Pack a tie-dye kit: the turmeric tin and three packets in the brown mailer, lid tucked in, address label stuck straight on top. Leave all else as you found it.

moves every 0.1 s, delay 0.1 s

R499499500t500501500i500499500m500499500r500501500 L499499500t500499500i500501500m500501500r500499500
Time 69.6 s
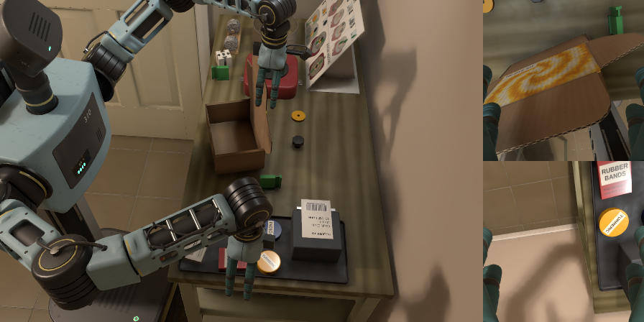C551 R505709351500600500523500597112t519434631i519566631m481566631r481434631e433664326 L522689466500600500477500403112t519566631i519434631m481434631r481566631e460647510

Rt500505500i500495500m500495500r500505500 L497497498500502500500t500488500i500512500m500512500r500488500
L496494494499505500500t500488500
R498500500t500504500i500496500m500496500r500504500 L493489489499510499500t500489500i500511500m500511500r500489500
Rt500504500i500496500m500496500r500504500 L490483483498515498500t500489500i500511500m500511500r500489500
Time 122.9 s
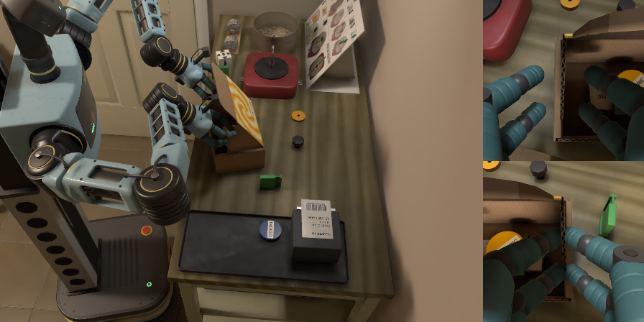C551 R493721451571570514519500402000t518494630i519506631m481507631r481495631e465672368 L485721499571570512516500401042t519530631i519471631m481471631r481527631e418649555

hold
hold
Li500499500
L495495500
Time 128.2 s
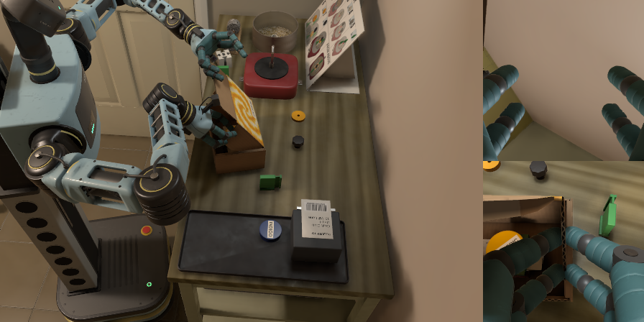C551 R493721451571569513519500402000t518494630i519507631m481508631r481494631e465672368 L495683482566500424570461560072t519544631i519456631m481456631r481544631e402684575

Rt500495499i500504499m500505499r500495499
Rt500482500i500517499m500517500r500481499
Rt500478500i500522499m500520500r500477499 Li500501499
Rt500484501i500517500r500482500
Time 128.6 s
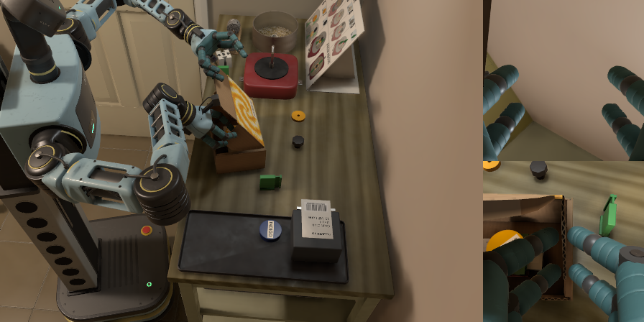C551 R493721451571570514519500402012t518486630i519514631m481515631r481487631e465672368 L495683482566500425570461560072t519544631i519456631m481456631r481544631e402684575

hold
Rm500503500
R498498499r500499500 Li500499500
R492491497
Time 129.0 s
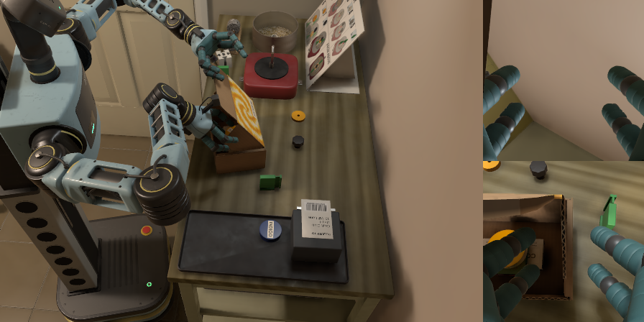C551 R493721451571570514519500402044t518470631i519530631m481530631r481470631e465672368 L495683482566500425570461560071t519544631i519457630m481456631r481544631e403684575

R486482495e496489497 Li500499501
R481475488501500501500e491486488
R479472479502499503500
R487479461505497507500
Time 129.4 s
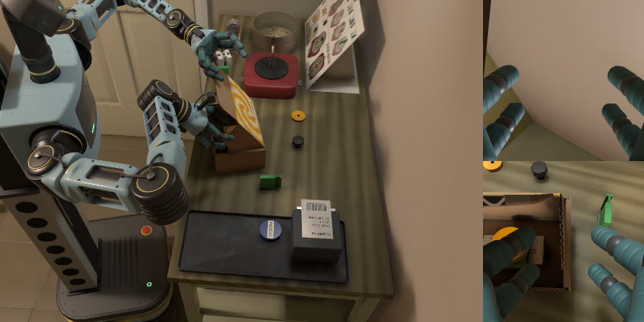C551 R490716449570570514519500402044t518470631i519530631m481530631r481470631e464670367 L495683482566500424570461560072t519544631i519456631m481456631r481544631e402684575

R498487447507495510500
R514495441510494514500
R528500446512493515500
R544504465512493516500
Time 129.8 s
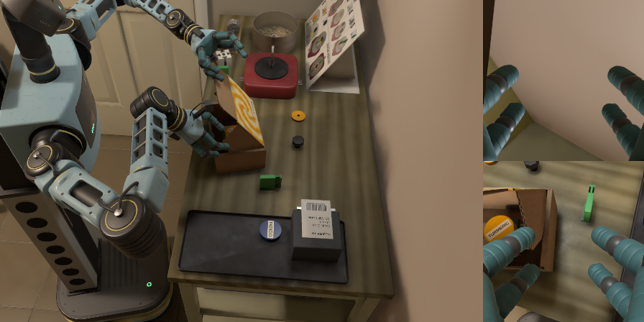C551 R488711435562575522523509403044t518470631i519530631m481530631r481470631e451673347 L495683482566500424570461560072t519544631i519456631m481456631r481544631e402684575

R557506485512493515500
R565508500511494514500 Li500499500
R568509509511494513500e527501523
R568510513511494513500
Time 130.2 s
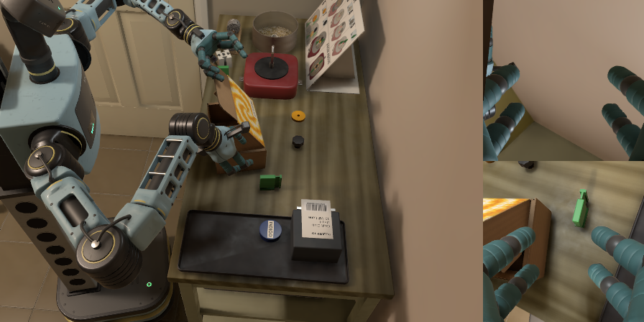C551 R505713427545581537528526408044t518470631i519530631m481530631r481470631e445679340 L495683481566500424570461560071t519544631i519456631m481456631r481544631e403684575

R565512518512494514500
R557517527512493515500
R546524537513493516500
R529531547513493515500
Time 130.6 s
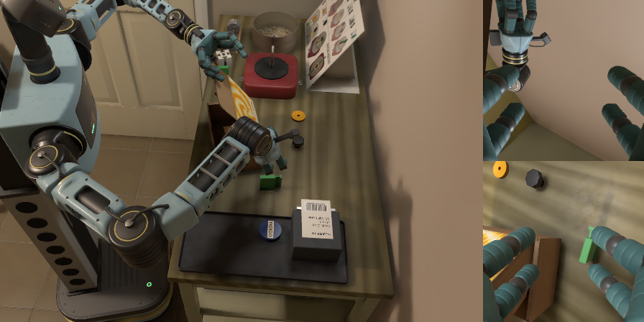C551 R526717433528582550528543414044t518470631i519530631m481530631r481470631e457680351 L495683481566500424570461560072t519544631i519456631m481456631r481544631e402684575

R512534554513493515500 Li500499499
R498537558512494514500
R490537559511494514500
R486537559510494513500
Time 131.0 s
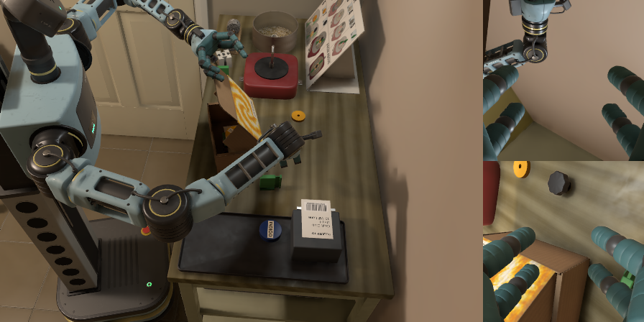C551 R533727449509577563526560424044t518470631i519530631m481530631r481470631e466687368 L495683481566500425570461560072t519544631i519456631m481456631r481544631e402683575

R486535557510494513500
R487530547508495511500
R490522535506497508500
R493513520504498504500
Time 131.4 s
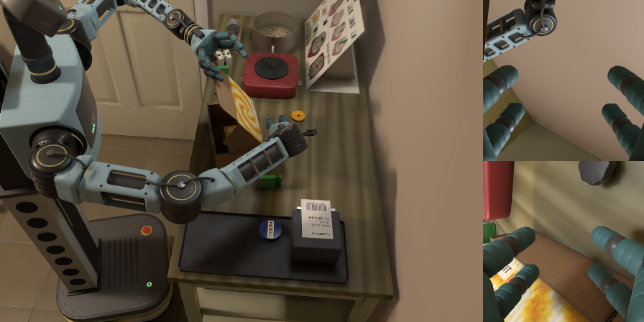C551 R529739467493570572521571433044t518470631i519530631m481530631r481470631e470696384 L495683481566500425570461560072t519544631i519456631m481456631r481544631e402683575

Li500500501
R497502503
R498500501
hold
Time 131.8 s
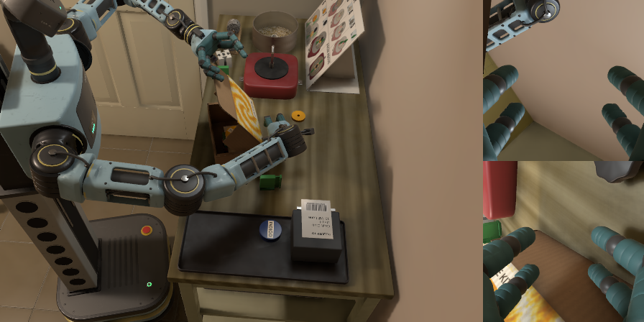C551 R528742472489567574519574436044t518470631i519530631m481530631r481470631e470699389 L495683481566500424570461560072t519544631i519455631m481456631r481544631e402684575

hold
R496502500 L497500498500500497500i500501500
R493504501500501500500 L494501497501501493500
R491506501 L489502496502501487500
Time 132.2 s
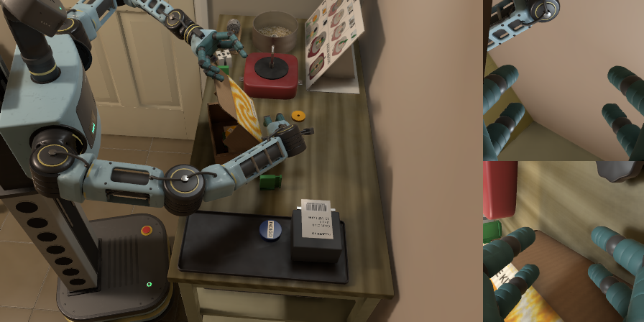C551 R527742473489567574519574436044t518470631i519530631m481530631r481470631e470699389 L495683481566500424569461560072t519544631i519456631m481456631r481544631e402684575

R492506502 L485503495503501483500
L482505495504501479500
R497502500 L481506495504500477500
L480509495504500476500i500499499
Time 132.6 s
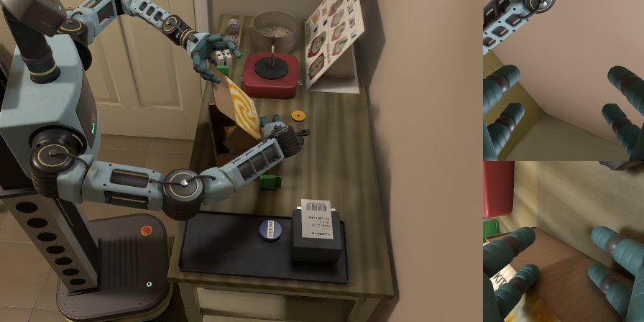C551 R525744473490567574519574436044t518470631i519530631m481530631r481470631e470700387 L491684480564492423563448558070t519544631i519457631m481456631r481544631e400695575

L480513496503500477500
L481520497503499478500i500498499
L483527498502499479500i500497500
R498501500500500500500 L488534499502498480500
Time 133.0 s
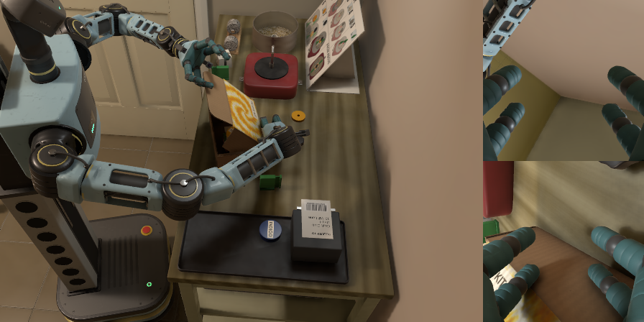C551 R525744473490567574518574435044t518470631i519530631m481530631r481470631e470700387 L483687478559480422549432555069t519544631i519458631m481456631r481544631e395714571

L493538500502498481500i500496500
Rr500498501 L500539501502498485500i500497500
L505536501501499490500
L510529502500500497500
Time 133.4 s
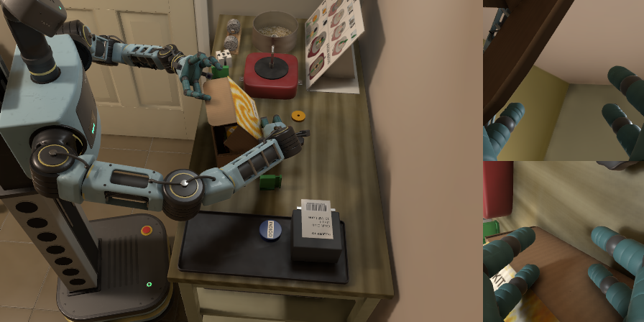C551 R525745473490567574518574435044t518470631i519530631m481530631r481470631e470700387 L480698478555471422535423553072t519544631i519455631m481456631r481544631e385736557

L512522502499500502500i500499501
L510513501500500503500
hold
hold
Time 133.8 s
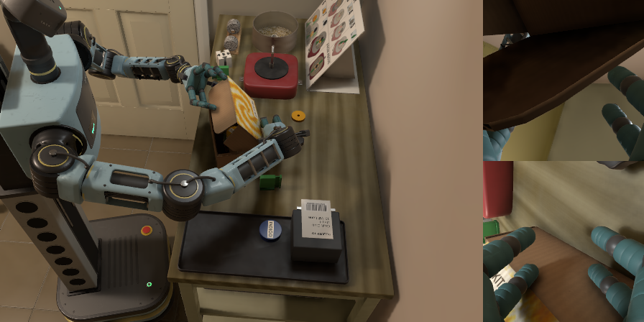C551 R525745473490567574518574436044t518470631i519530631m481530631r481469631e470700387 L483706479555470422534423554073t519544631i519455631m481456631r481544631e384741551

hold
Li500500499
Rr500500499
Le500504495
Le498509486
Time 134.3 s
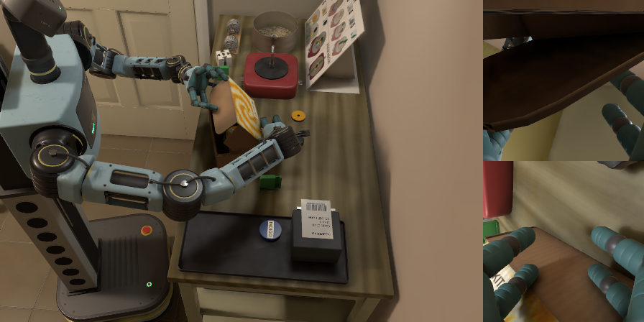C551 R525745473490567574518574436044t518470631i519530631m481530631r481469631e470700386 L484707479556471422535423553072t519544631i519456631m481456631r481544631e385741551

Le497515478
L499499500500500500500i500500501e497517474
L500500499501499503500e499509486
L502500498503498506500
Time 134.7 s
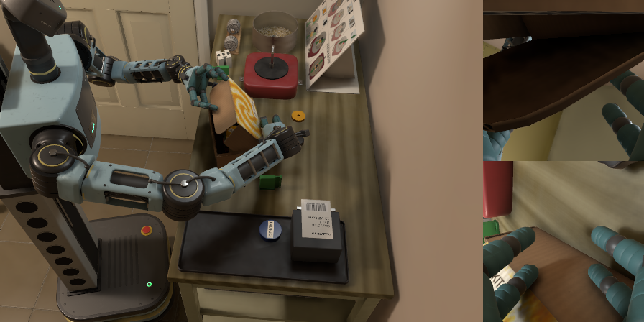C551 R525745473490567574518574435044t518470631i519530631m481530631r481469630e469700387 L484707479556471422535423553072t519544631i519456631m481456631r481544631e384745546

Rr500501501 L504500497506496510500
L505500495509494514500e516462548
L505501494510493517500e522450554
L505499494510492518500i500498499e522461537
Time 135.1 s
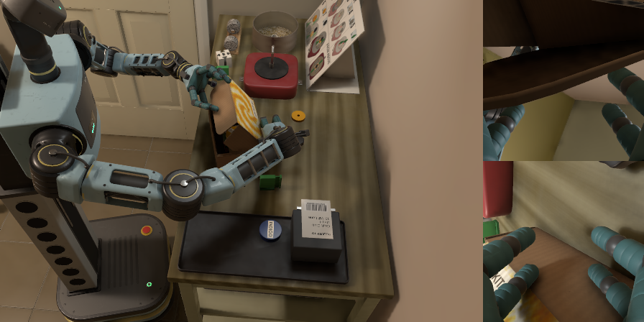C551 R525745473490567574518574435044t518470631i519530631m481530631r481469631e469700387 L486707478562485423542424549070t519544631i519458632m481456631r481544631e386740552

L506499495510492519500e521484511
L508499495511491520500i500496499e524503492
L509499496512491521500e530507485
L510500497512492521500i500496500
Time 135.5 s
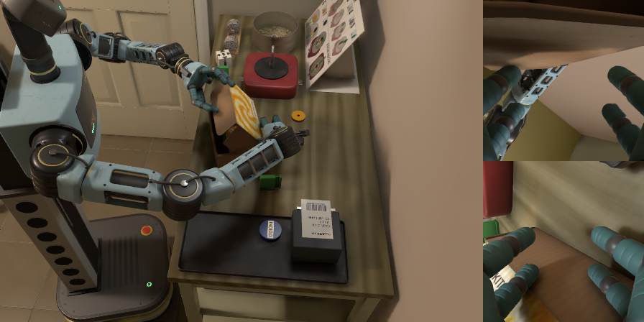C551 R525745473490567574518574435044t518470631i519530631m481530631r481469631e469700387 L488708476569508428555429544070t519544631i519458631m481456631r481544631e393732560

L509501496513494521500i500496500
L508502496513495521500
L508502495514496521500
L508502494514497522500
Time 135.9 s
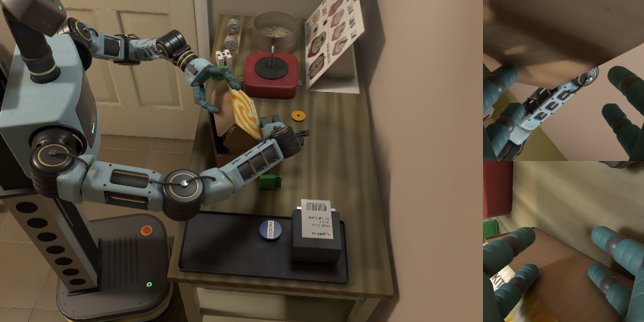C551 R525745473490567574518574435044t518470631i519530631m481530631r481469631e469700387 L491709475568534436568438539073t519544631i519455631m481456631r481544631e405731556

L508501494514497522500
L507501494513497521500
Rr500501499 L507502494513498521500i500501500
L506504495512499522500
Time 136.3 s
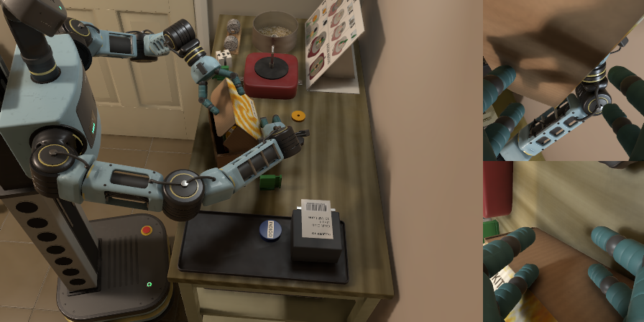C551 R525745473490567574518574435044t518470631i519530631m481530631r481469631e469700386 L494710473558560445581452533074t519544631i519453631m481456631r481544631e421724551

L506506495511501522500i500502501
L506507495509503523500
L505508495508504523500i500502501
L505508495508505523500
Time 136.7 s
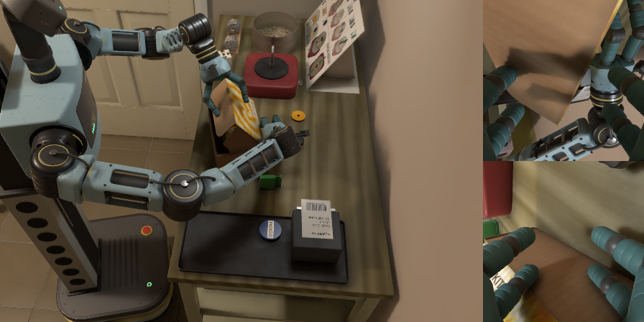C551 R525745473490567574518574435044t518470631i519530631m481530631r481469631e469700386 L496713472539579452592471527073t519544631i519454631m481456631r481544631e432716545

Rr500501500 L505508495508505523500i500502500
L505509495508505523500e522472479
L505509495508505522500i500502500e520468481
L505510496507504521500e517467483
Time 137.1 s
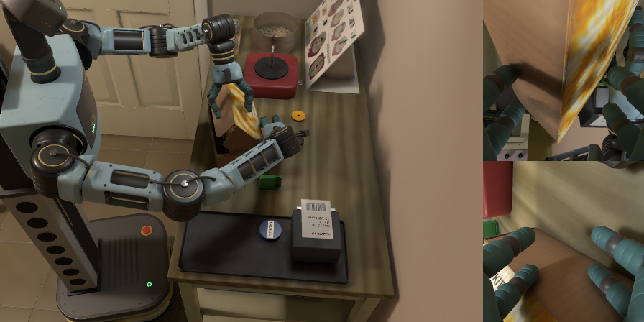C551 R525745473490567574518574435044t518470631i519530631m481530631r481469631e469700386 L497716470513590458598495520073t519544631i519455631m481456631r481544631e441709537

Rr500501501 L503512496508503512500i500503500e510475490
L500517497509502501500e504483500
L497521497509501491500
L494524498508500486500
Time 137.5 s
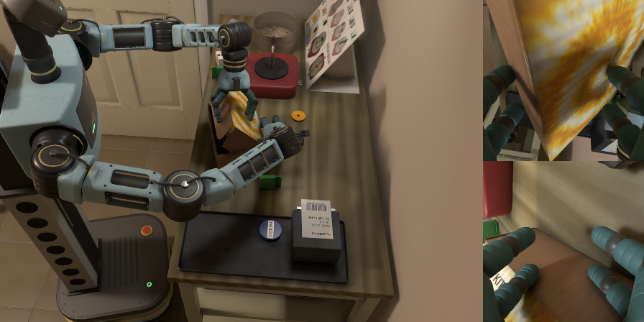C551 R525745473490567574518574436044t518470631i519530631m481530631r481470631e469700386 L498720469500594467598506516074t519544631i519454631m481456631r481544631e445699533

L492523498507500485500i500505501
L491520497507500487500
L490515496507500493500i500506501
L488512496507499499500
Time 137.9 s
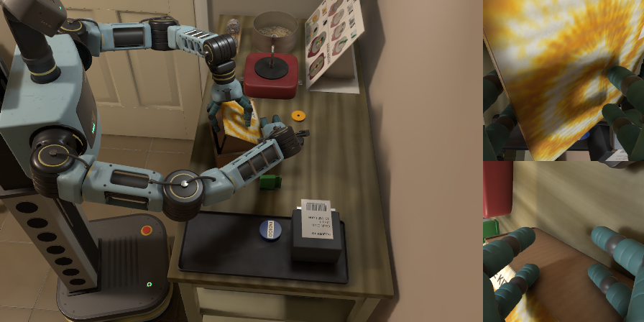C551 R525745473490567574518574436044t518470631i519530631m481530631r481470632e469700386 L496728469514596476598489516074t518544631i519454631m481456631r481544631e443701538

Rr500500499 L486510495507499505500i500506500
L486510495507499509500i500507500
Re502488501 L489508496505500508500i500504500m500504500r500495500
Re504480503 Lt500492501i500508500m500510500r500490500
